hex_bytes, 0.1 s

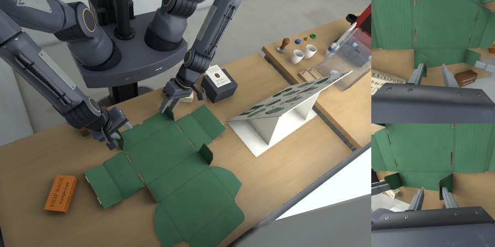R -115 731 382, 34 90 27, -72 44 -54, 44. L 36 730 495, -36 90 -27, -71 -45 -55, 45. Base. Camera 817, 13 85 50, 99 -15 0

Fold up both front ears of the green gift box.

80E7DA8A48008008009AA80C82F8A68047F87FC998800800800
